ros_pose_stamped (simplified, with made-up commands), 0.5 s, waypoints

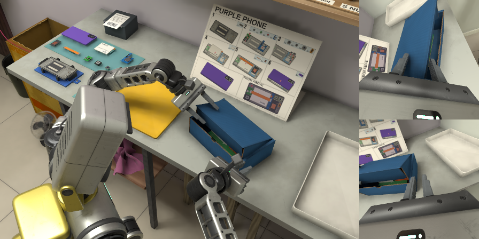R 490 -128 119, 87 22 -45, 24 -97 0, 16. L 517 108 117, 48 -61 -63, -85 -13 -51, 53. Base. Camera 25 -558 973, 34 59 -73, 87 -49 1
right_pose: {position: {x: 0.4902, y: -0.1284, z: 0.1188}, orientation: {x: -0.846, y: -0.104, z: -0.520, w: 0.064}}
right_gripper: {position: 0.0162}
left_pose: {position: {x: 0.5169, y: 0.1084, z: 0.1167}, orientation: {x: 0.619, y: -0.658, z: 0.426, w: 0.038}}
left_gripper: {position: 0.0534}
base: {forward: 0.0000, left: 0.0000, turn_left: 0.000}

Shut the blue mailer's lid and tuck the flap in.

right_pose: {position: {x: 0.4903, y: -0.1283, z: 0.1179}, orientation: {x: -0.846, y: -0.103, z: -0.520, w: 0.064}}
right_gripper: {position: 0.0167}
left_pose: {position: {x: 0.5117, y: 0.1069, z: 0.1141}, orientation: {x: 0.658, y: -0.647, z: 0.369, w: 0.112}}
left_gripper: {position: 0.0516}
